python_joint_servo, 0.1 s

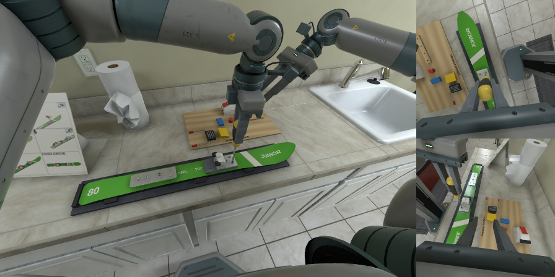R joints 110 66 -100 94 -45 78 -64, 577 -328 228, 0 66 -75, 100 -1 0, 44. L joints 117 -8 -96 94 -65 79 -2, 437 -188 191, 1 0 -100, -99 17 -1, 29. Torso joints 713. Base. Head -14 46. Camera 134 -23 525, 67 -16 -72, -23 -97 0
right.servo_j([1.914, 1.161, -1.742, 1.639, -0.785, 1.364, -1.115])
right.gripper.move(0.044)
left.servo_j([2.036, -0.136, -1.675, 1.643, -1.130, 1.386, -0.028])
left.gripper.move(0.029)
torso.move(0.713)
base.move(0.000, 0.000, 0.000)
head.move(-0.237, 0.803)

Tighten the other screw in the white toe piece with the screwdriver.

right.servo_j([1.914, 1.160, -1.742, 1.639, -0.785, 1.364, -1.114])
left.servo_j([1.961, -0.122, -1.602, 1.651, -1.202, 1.460, -0.674])
left.gripper.move(0.000)
head.move(-0.236, 0.800)
